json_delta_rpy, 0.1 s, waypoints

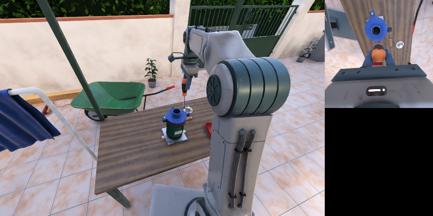R 554 99 424, 4 0 -100, 96 29 4, 32. Base. Head 7 42. Camera 6 160 750, 73 9 -67, 12 -99 0

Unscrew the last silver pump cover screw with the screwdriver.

{"arm": {"position": {"x": 13.5, "y": -28.6, "z": -15.0}, "rotation": {"roll": 2.2, "pitch": 0.4, "yaw": -49.9}, "grip": 0.20}, "base": {"forward": 0.1, "left": 0.0, "turn_left": 0.0}, "head": {"pan": -0.1, "tilt": 0.0}}
